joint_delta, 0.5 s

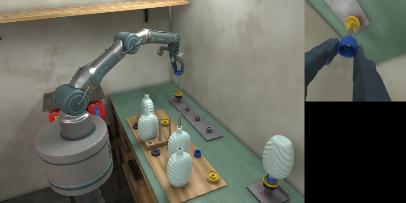R joints -25 58 47 5 61 -13, 752 349 255, 19 16 -97, -59 81 2, 34. Torso joints 249. Base. Camera 66 -1010 867, 30 82 -49, 93 -37 -5

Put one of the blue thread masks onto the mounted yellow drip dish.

R501526460500501500490 B500500500
